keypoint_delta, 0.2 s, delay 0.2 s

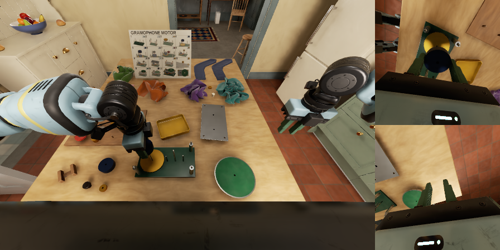R 359 366 264, 0 100 0, 99 0 -16, 28. L -151 393 211, -1 100 1, -17 -1 99, 59. Base. Head 0 52. Camera 531, 0 79 62, 100 0 0

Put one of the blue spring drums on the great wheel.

R500500500 L500514498501500495499500506 B500500500
